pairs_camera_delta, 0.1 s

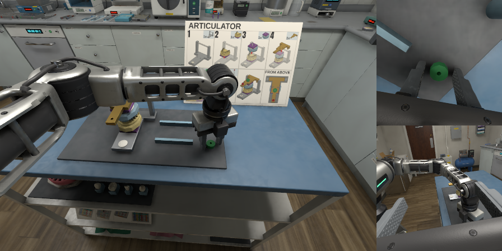R 249 -70 175, -98 -7 16, 15 -78 61, 110. L 70 54 500, 0 70 71, 94 -25 24, 44. Base. Camera 416, 0 -71 -71

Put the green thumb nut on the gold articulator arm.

L: grip=-40 | base forward=+0 left=+0 turn_left=+0.0
